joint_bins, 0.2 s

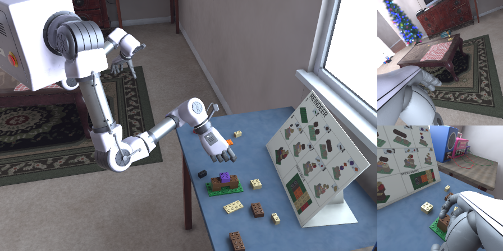R joints -10 18 104 -21 -88 121, 378 -483 835, 38 -7 -92, -32 -95 -6, 29, tips 15 16 109, 24 78 111, 5 44 75, -11 40 66, -27 38 60. L joints 18 -1 96 140 104 -98, 520 273 865, 12 1 -99, 4 -100 0, 96, tips 15 12 123, 26 -105 124, 5 -106 125, -16 -106 122, -40 -102 103. Torso joints 493. Base. Camera -391 -1037 1664, 58 56 -59, 68 -73 -2

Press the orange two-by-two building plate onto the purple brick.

134 124 122 130 149 88 67 128 129 128 128 127 127 128 128 128 128 128 128 128 128 129 128 128 128 128 128 128 255 128 128 128 128 128 128 128 128 128 128 128 128 128 128 128 128 128 128 128
